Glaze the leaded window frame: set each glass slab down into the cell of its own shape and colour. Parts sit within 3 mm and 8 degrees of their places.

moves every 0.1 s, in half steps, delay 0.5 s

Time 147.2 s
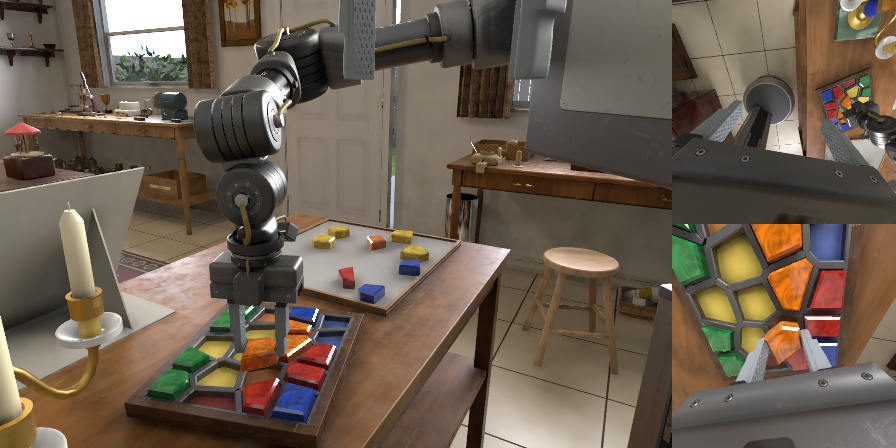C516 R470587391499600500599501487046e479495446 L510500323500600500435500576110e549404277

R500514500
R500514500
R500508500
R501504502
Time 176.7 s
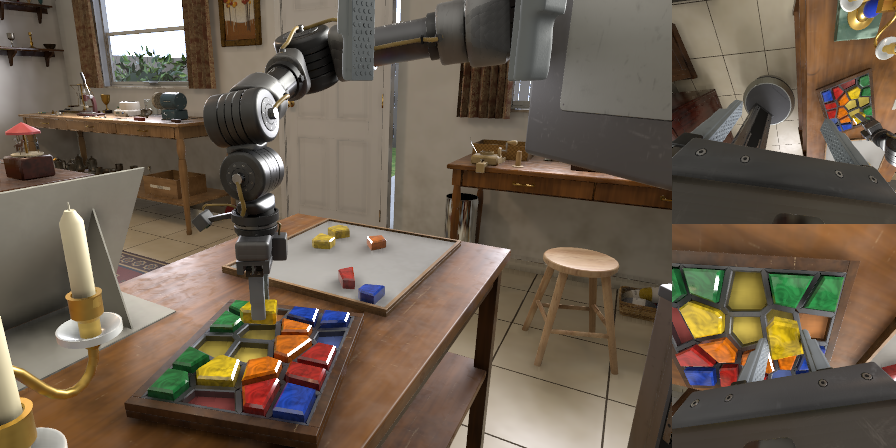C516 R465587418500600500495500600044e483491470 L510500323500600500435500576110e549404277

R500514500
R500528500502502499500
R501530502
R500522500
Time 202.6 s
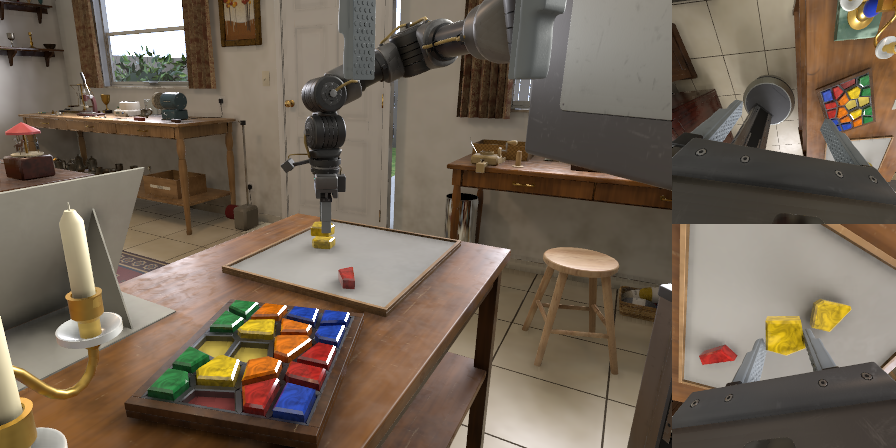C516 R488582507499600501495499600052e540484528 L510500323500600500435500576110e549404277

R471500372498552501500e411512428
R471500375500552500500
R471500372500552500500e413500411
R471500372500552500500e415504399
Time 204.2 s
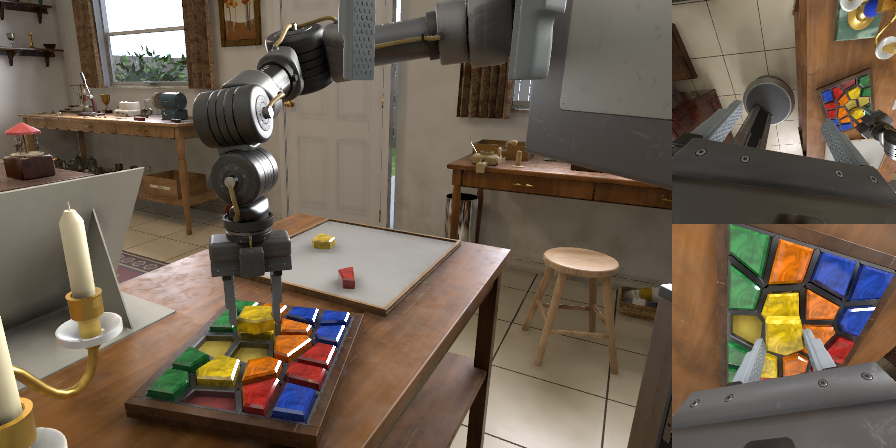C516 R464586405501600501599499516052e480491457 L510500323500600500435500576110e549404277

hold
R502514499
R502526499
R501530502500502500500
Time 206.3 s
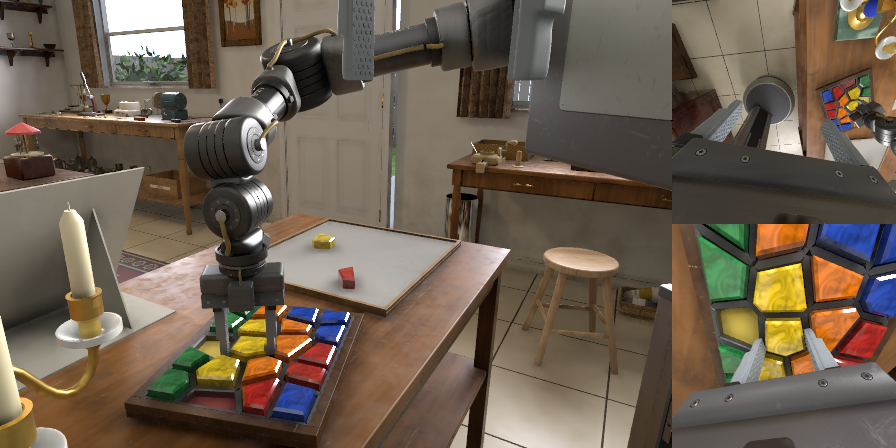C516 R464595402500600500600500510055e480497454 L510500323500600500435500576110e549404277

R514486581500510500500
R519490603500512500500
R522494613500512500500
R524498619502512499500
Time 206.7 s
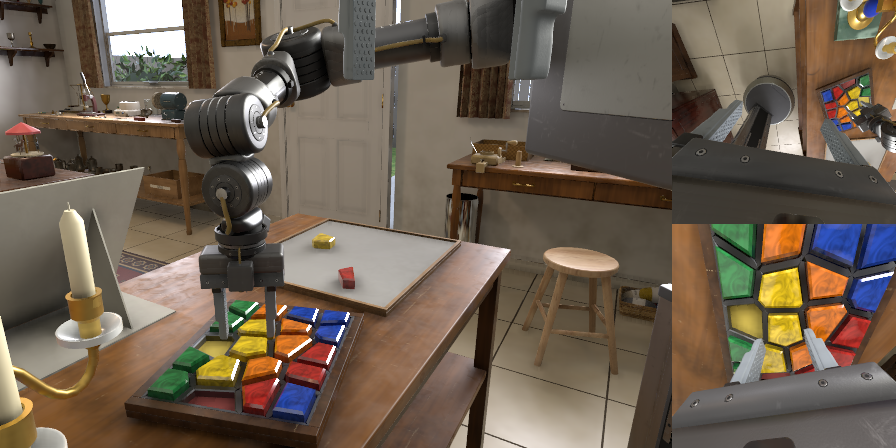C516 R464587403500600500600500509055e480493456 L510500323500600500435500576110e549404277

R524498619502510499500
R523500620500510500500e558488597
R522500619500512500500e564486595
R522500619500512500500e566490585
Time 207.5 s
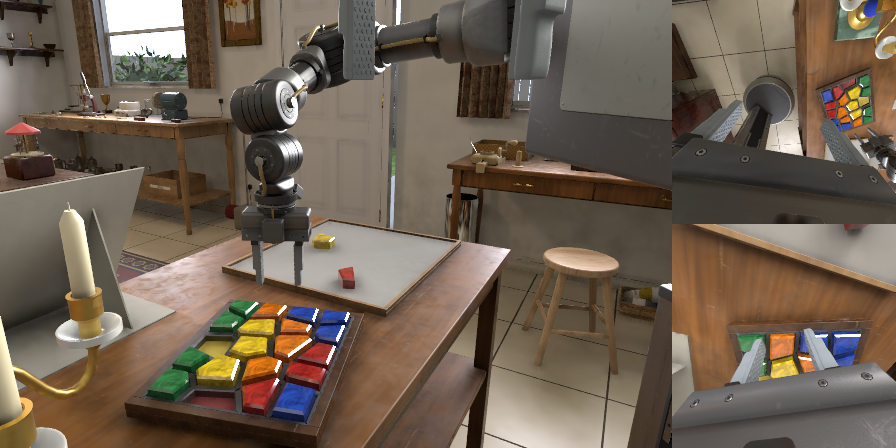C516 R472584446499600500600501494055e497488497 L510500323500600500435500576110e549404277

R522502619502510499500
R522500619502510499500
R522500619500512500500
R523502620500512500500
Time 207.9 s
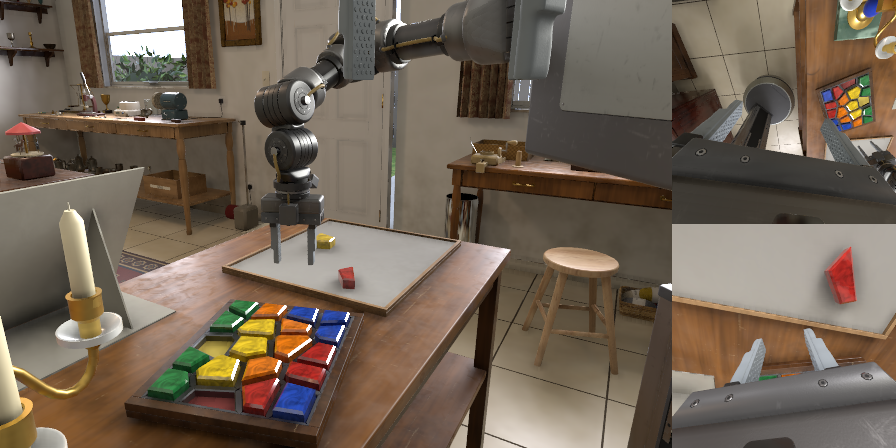C516 R476584467499600500599501487055e508486509 L510500323500600500435500576110e549404277

R523504620500512500500
R522504613501512502500
R520504607501512502500
R515504588501510502500
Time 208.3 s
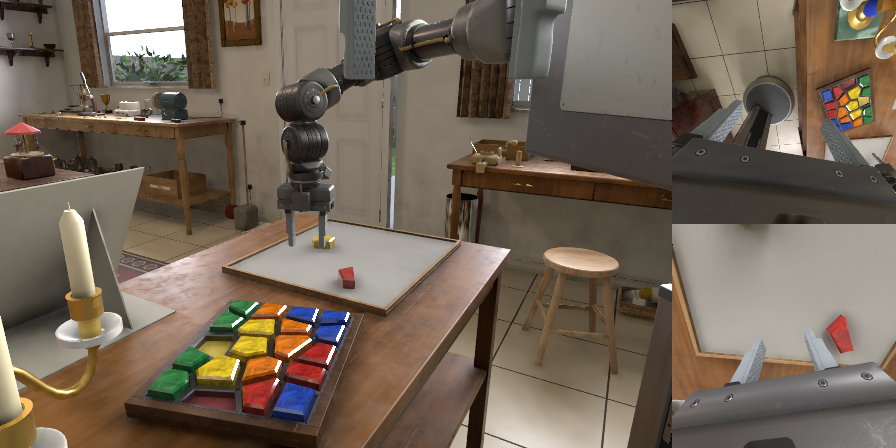C516 R480584491500600500598500479055e524485521 L510500323500600500435500576110e549404277

R513506567502508499500
R506504536
hold
hold
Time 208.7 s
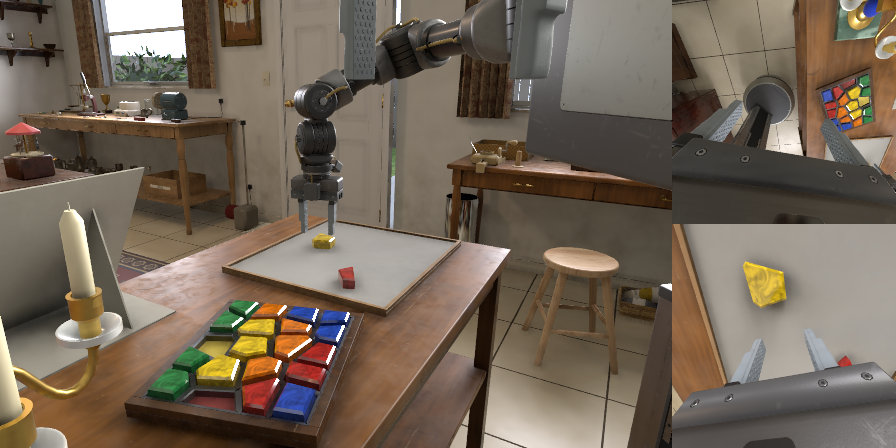C516 R485585518500600500595500470055e538484527 L510500323500600500435500576110e549404277

hold
hold
R500516500500498500508
R499532498498496501500
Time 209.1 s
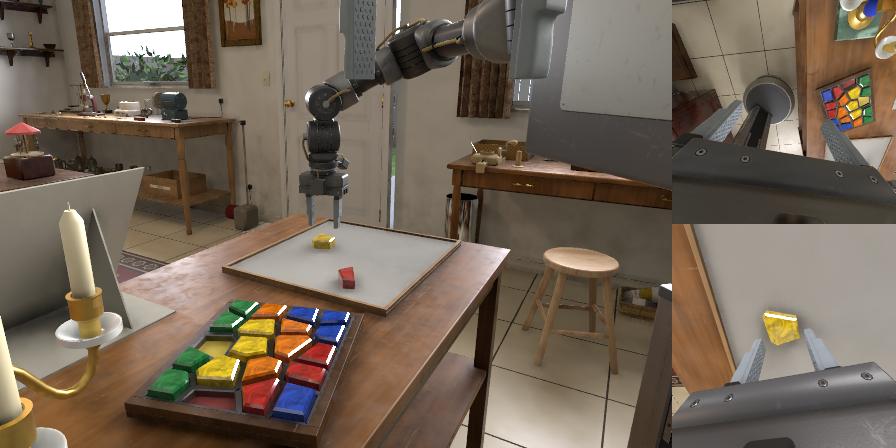C516 R487586530500600500594500466055e539484528 L510500323500600500435500576110e549404277

R502540499
R500536500
R500528500
R500518500
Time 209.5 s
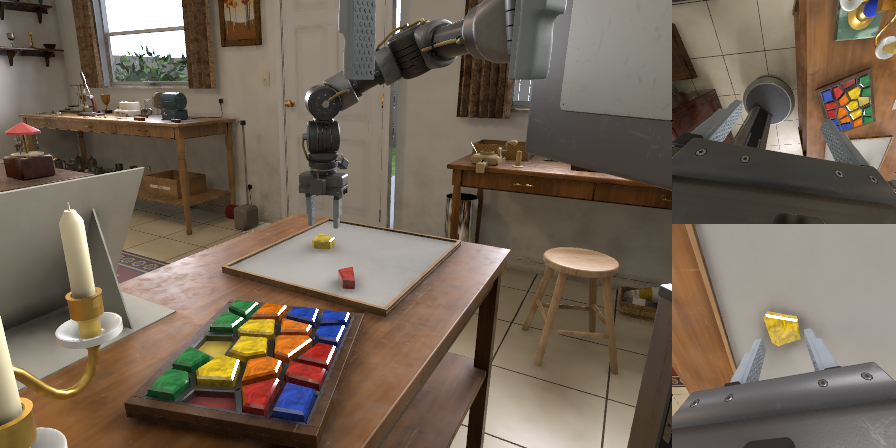C516 R487586530500600500594500466055e539484528 L510500323500600500435500576110e549404277

R502508499
hold
hold
R500500500
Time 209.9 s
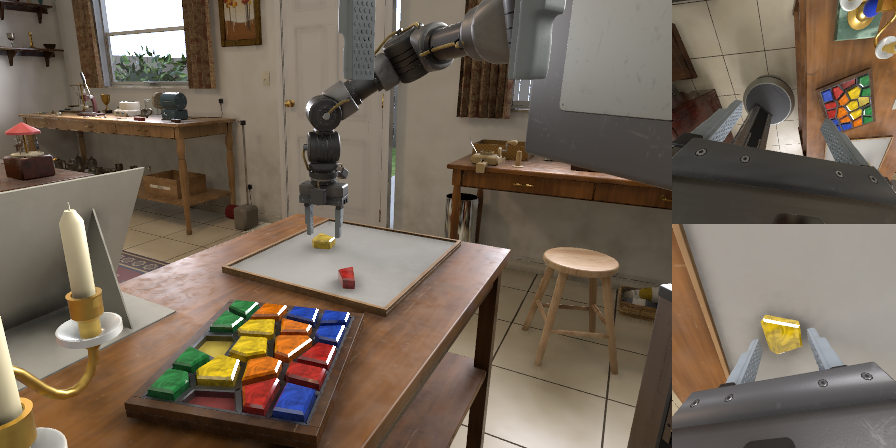C516 R487593529500600500594500467063e536486527 L510500323500600500435500576110e549404277

hold
R500500500500500500460
R500500500500500500460
R500500500500500500460
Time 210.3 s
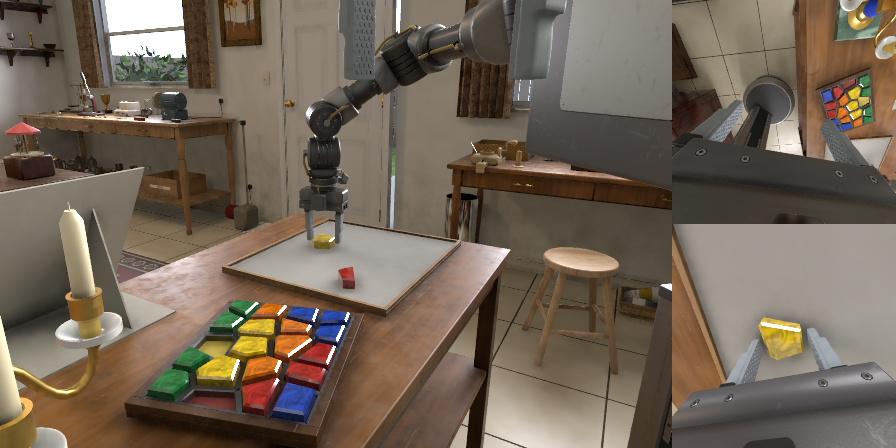C516 R487596529500600500594500467063e535487526 L510500323500600500435500576110e549404277

R500498500500500500460
R500498500500500500490
R500498500500500500490
R500492500500500500490
R502482499
R502468499
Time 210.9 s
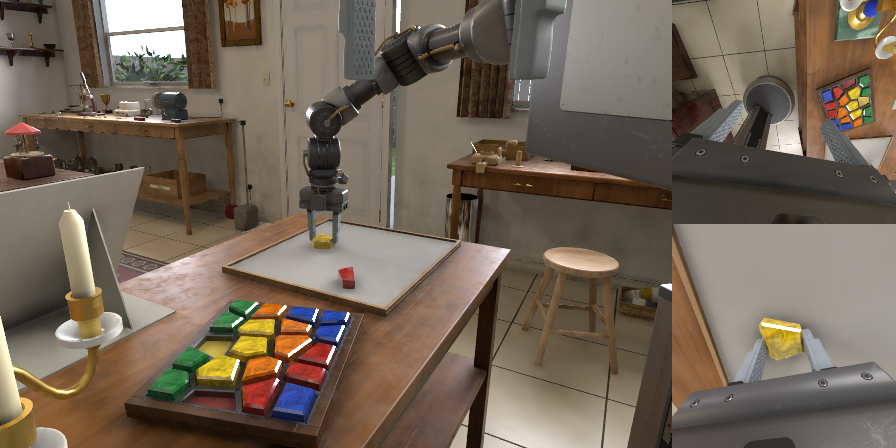C516 R487596529500600500594500467050e535487526 L510500323500600500435500576110e549404277

R502456499502500499500
R497454493502490499500
R492462478500472500500
R485470456500452500500
R477474431500432500500e481490495
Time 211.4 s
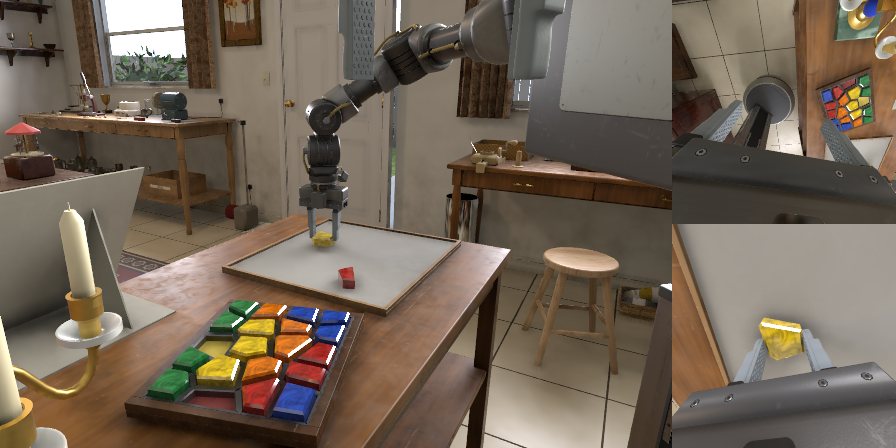C516 R487593529500600500594500467050e537486527 L510500323500600500435500576110e549404277

R472480412500422500500e464488488
R468486397500418500500e452494479
R466492388500416500500e443498474
R467498386499416498500
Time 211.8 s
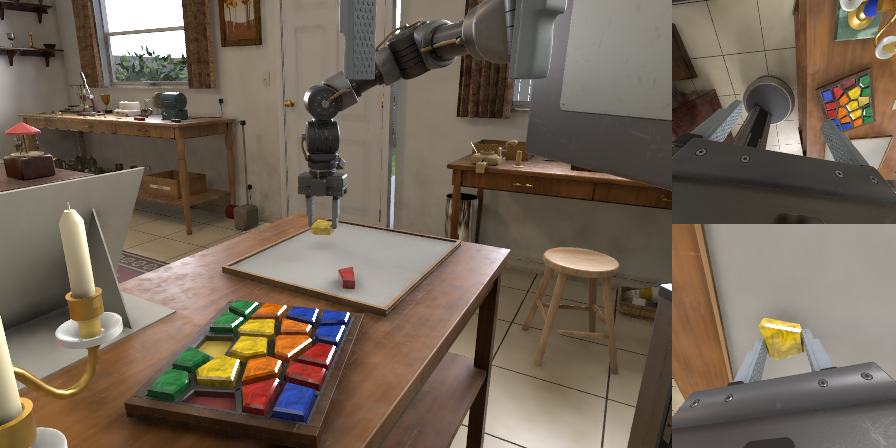C516 R486585527500600500598500479050e539484528 L510500323500600500435500576110e549404277

R463498384500416500500
R464498385500418500500
R464498385500418500500
R465498387499418498500
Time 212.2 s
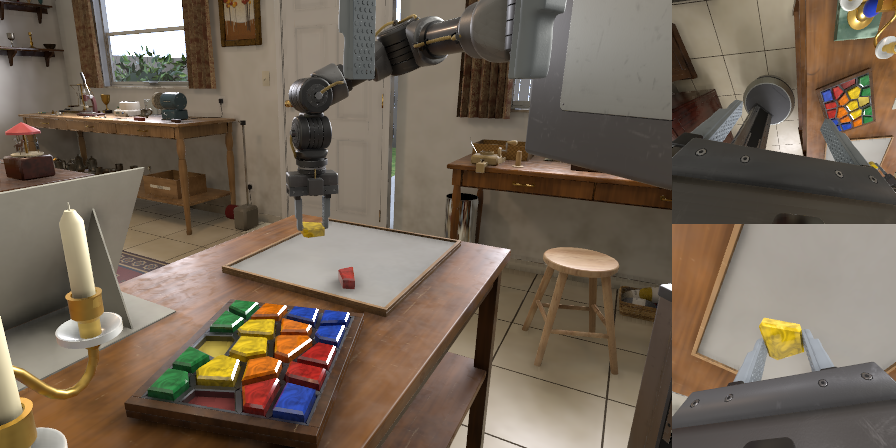C516 R481582509500600501594500533050e533483525 L510500323500600500435500576110e549404277

R465500387499418498500
R464500385498416501500
R464500385498416501500e425494420
R465500387500416500500
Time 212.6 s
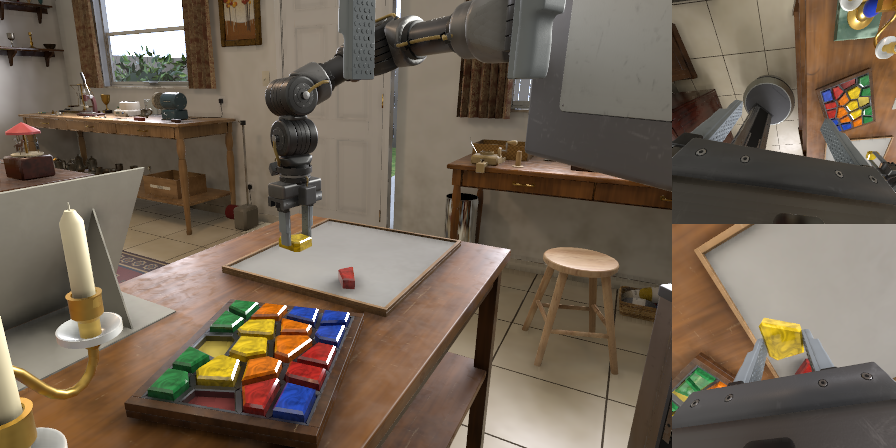C516 R472582482500600501554500584050e515483515 L510500323500600500435500576110e549404277

R465500387500418500500
R465502384500416500500
R465506387498418501500
R466508388498418501500
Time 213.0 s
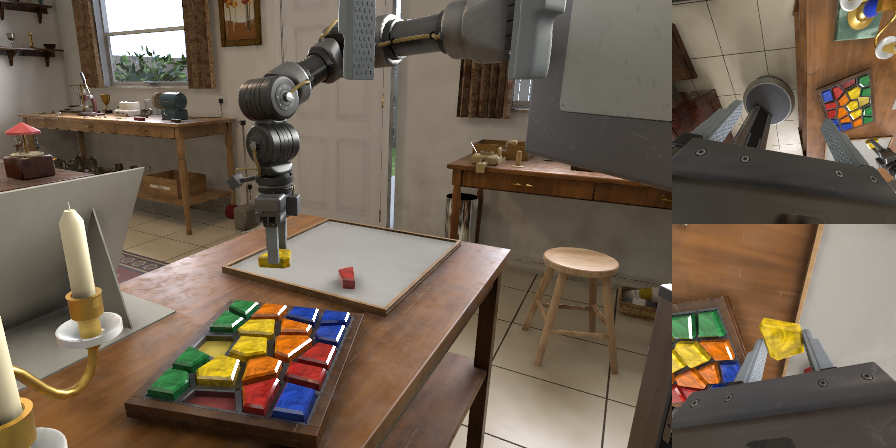C516 R465582459500600500498500600050e499483500 L510500323500600500435500576110e550404277

R466510388500416500500
R466512391500416500500e464496385
R470514406500424500500
R476512426498436501500
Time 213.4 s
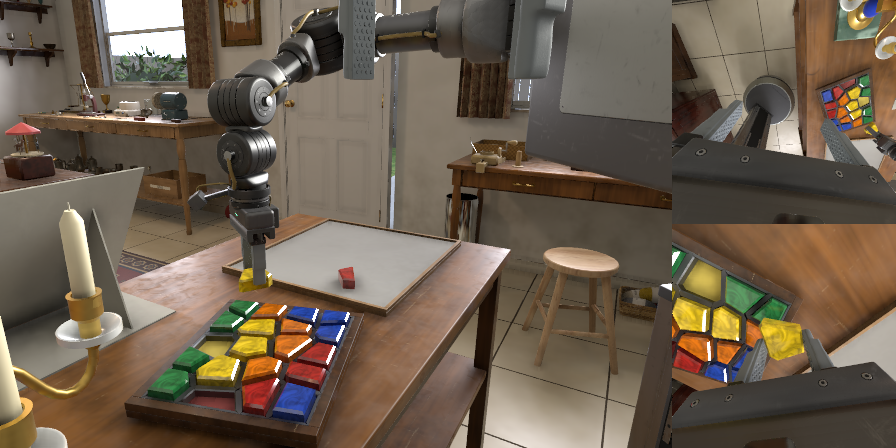C516 R459583439500600500449500586050e489483486 L510500323500600500435500576110e550404277

R486510454498456501500
R494504479498478501500
R499500496
hold
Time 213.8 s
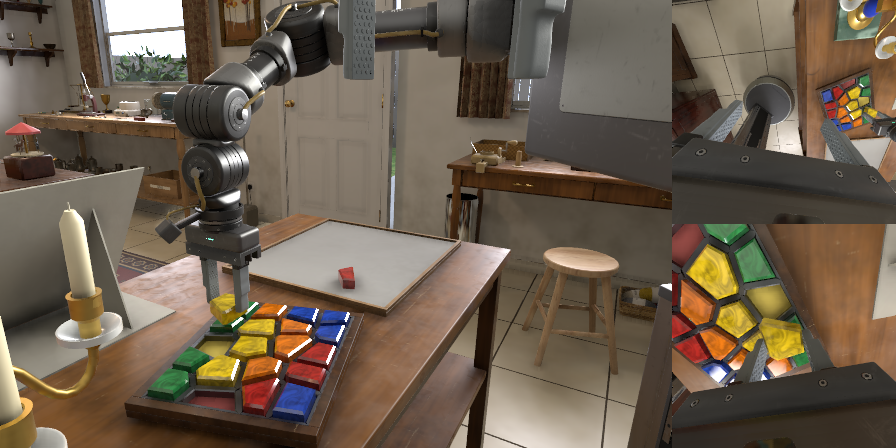C516 R451585415500600500408500538050e479483458 L510500323500600500435500576110e549404277

hold
R500514500
R503528500503500500500
R503530500
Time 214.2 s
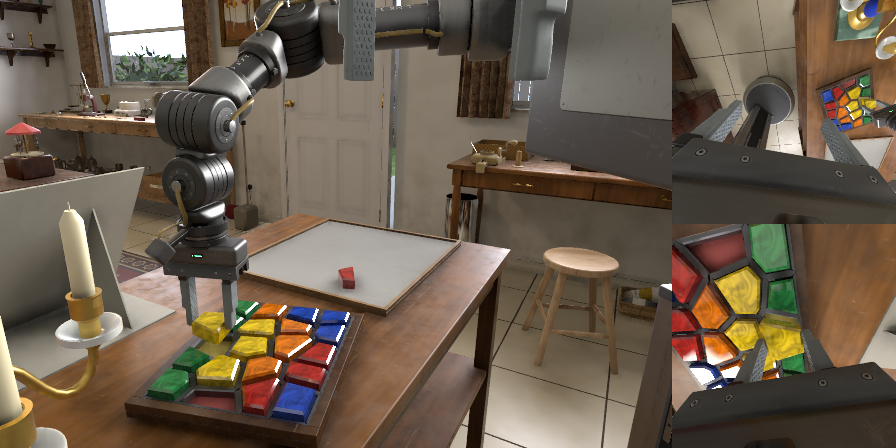C516 R449587409500600499402500519050e478484452 L510500323500600500435500576110e549404277

R500522500
R500516500
R502514499
R502512499
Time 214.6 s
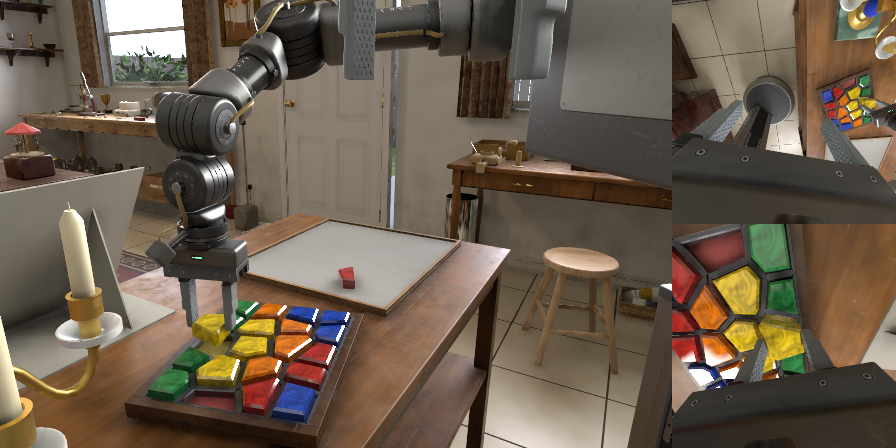C516 R449590409500600500402500519050e478485451 L510500323500600500435500576110e549404277

R500508500
hold
hold
R500502500500500500510
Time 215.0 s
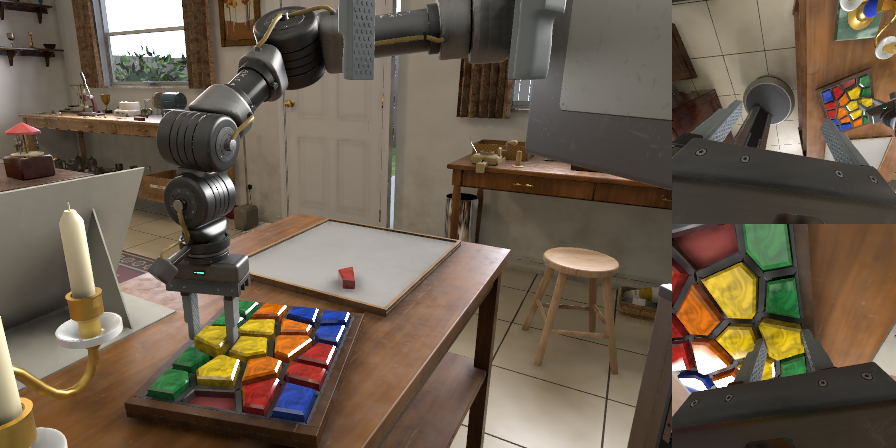C516 R450593409500600501402500519050e478488450 L510500323500600500435500576110e549404277

R500502500500500500503
R500496500
R504488502
R501472502
R500460500
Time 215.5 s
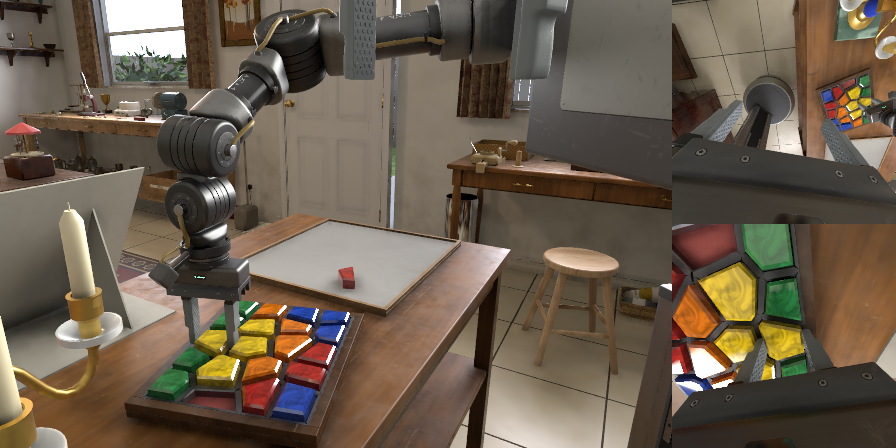C516 R450595409500600500402500519050e478489449 L510500323500600500435500576110e549404277

R507460505
R515470519500496500500
R529482539500492500500
R544486557500488500500
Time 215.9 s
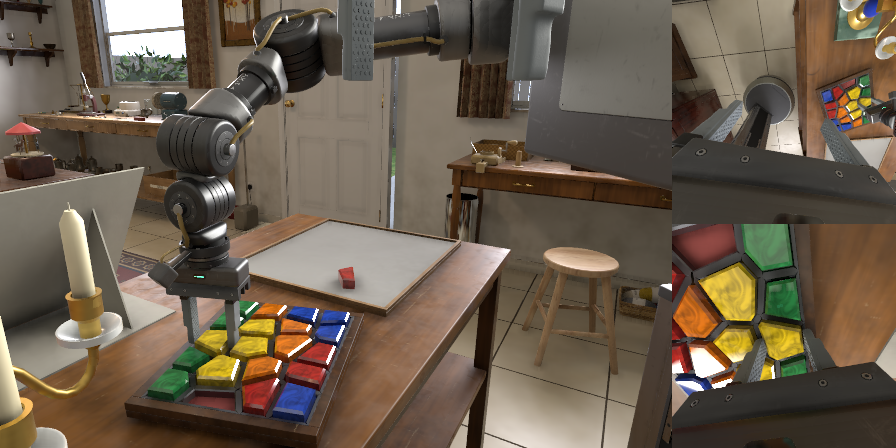C516 R449593409500600500402500519053e478487450 L510500323500600500435500576110e549404277

R562490576499486498500
R573492590499486498500
R576496598500486500500
R579500598500486500500e547502609
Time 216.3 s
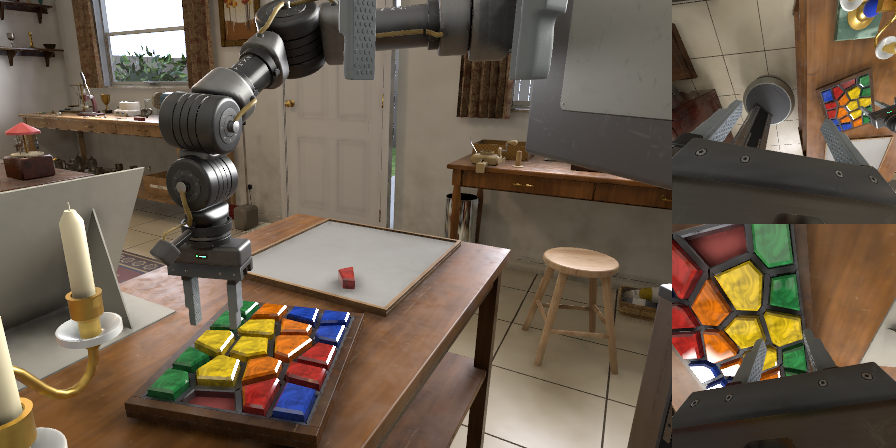C516 R451587410500600500402500518053e478483453 L510500323500600500435500576110e549404277

R579500598500486500500e558510610
R579500601502484499500e564506608
R578500599502484499500e568500597
R579506598500486497500e583514603
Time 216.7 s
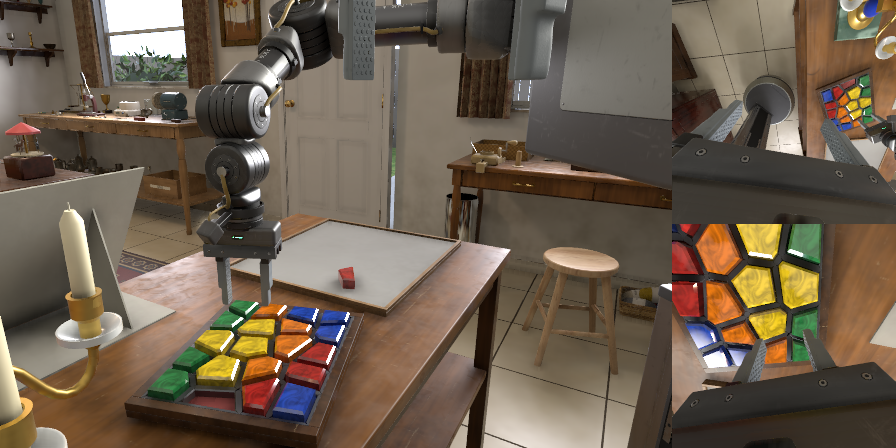C516 R464584427500600500400500508053e485479476 L510500323500600500435500576110e549404277

R578504596499486498500e594518597
R574506595500486500500
R565506581500486500500
R552506564500490500500
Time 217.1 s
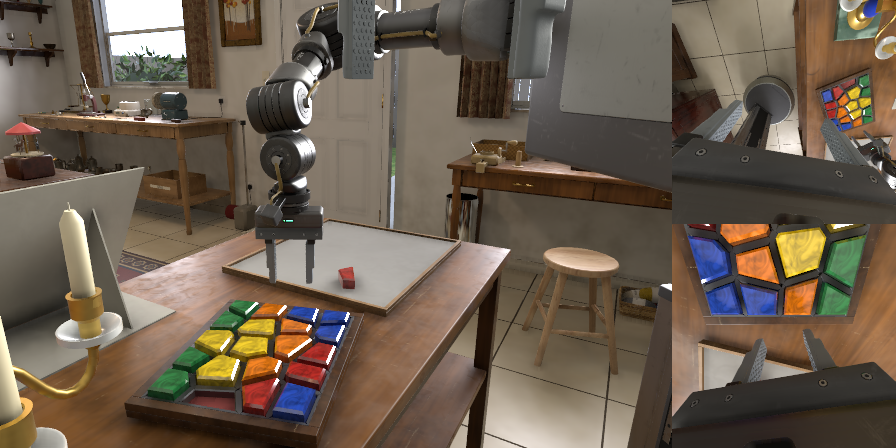C516 R480584447499600500400499497053e497481497 L510500323500600500435500576110e549404277

R533504540502494499500
R515502519
hold
hold
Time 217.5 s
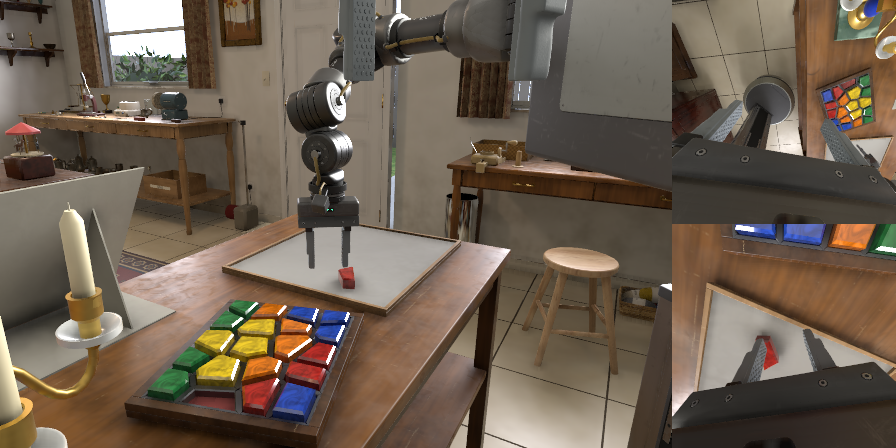C516 R493585464500600500401500488053e512483512 L510500323500600500435500576110e549404277

hold
R501516502500498500491
R501534502500496500500e496522495
R500540500
